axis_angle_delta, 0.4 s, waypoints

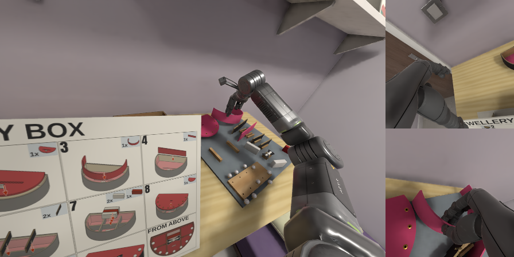R 547 -608 88, 0 0 -100, 64 -77 0, 1, tips 15 38 124, 24 52 126, 6 54 125, -10 41 59, -21 41 54. L 510 83 405, 0 0 -100, -100 0 0, 96, tips 15 12 123, 23 -106 124, 6 -106 125, -10 -40 67, -21 -39 60. Base. Head -38 22. Camera 231 -60 386, 57 -57 -59, -59 -78 20

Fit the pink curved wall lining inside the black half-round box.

right position: 1.1 6.0 4.4; rotation: -0.58 -0.82 0.00 0.4; gripper: 0.0; thumb: 0.1 0.6 -0.2; index: -0.1 -0.4 -0.1; middle: 0.0 -0.2 -0.1; ring: 0.0 0.0 0.0; little: 0.0 0.0 0.0
left position: 0.0 0.0 0.0; rotation: -0.45 -0.89 -0.01 0.1; thumb: 0.0 0.0 0.0; index: -0.1 0.0 0.0; middle: 0.0 0.0 0.0; ring: 0.0 0.0 0.0; little: 0.0 0.0 0.0
base: 0.0 0.0 0.0
